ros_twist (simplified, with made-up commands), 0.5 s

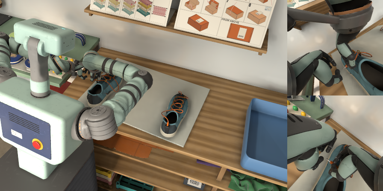R 505 71 101, -20 16 -97, 98 -2 -21, 0, tips 15 30 91, 16 45 92, 6 37 54. L 503 108 117, 21 -34 -91, -97 -1 -23, 6, tips 15 -26 91, 15 -53 92, 5 -37 62. Base. Camera -445 -618 1123, 66 28 -70, 43 -90 5

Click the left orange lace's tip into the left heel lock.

right_twist: {linear: {x: -0.017, y: 0.040, z: 0.001}, angular: {x: 0.00, y: 0.00, z: 0.00}}
right_gripper: {position: 0.000}
right_thumb: {thumb_x: 0.000, thumb_y: 0.000, thumb_z: 0.000}
right_index: {index_x: 0.000, index_y: 0.000, index_z: 0.000}
right_middle: {middle_x: 0.000, middle_y: 0.000, middle_z: 0.000}
left_twist: {linear: {x: -0.020, y: 0.072, z: 0.013}, angular: {x: 0.00, y: 0.00, z: 0.00}}
left_gripper: {position: 0.006}
left_thumb: {thumb_x: 0.000, thumb_y: 0.000, thumb_z: 0.000}
left_index: {index_x: 0.000, index_y: 0.000, index_z: 0.000}
left_middle: {middle_x: 0.000, middle_y: 0.000, middle_z: 0.000}
cmd_vel: {linear: {x: 0.000, y: 0.000}, angular: {z: 0.000}}
